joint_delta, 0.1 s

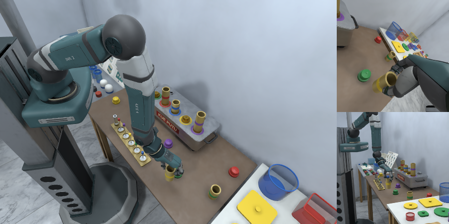R joints 31 56 125 -38 0, 453 -222 144, 0 -1 -100, 86 -52 1, 39, tips 15 18 125, 24 72 126, 7 72 125. Torso joints 823. Camera 330 -589 900, 17 68 -72, 98 -18 6

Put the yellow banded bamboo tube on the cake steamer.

R448442526539503485t501513497i499492498m499495498
